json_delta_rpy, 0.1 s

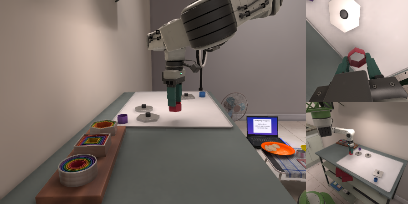R 607 27 86, 0 0 -100, -21 -98 0, 46. Base. Camera 446 818 289, 29 -92 -25, -96 -29 -3

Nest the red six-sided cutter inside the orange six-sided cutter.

{"arm": {"position": {"x": 14.5, "y": 15.4, "z": 6.9}, "grip": 0.43}}
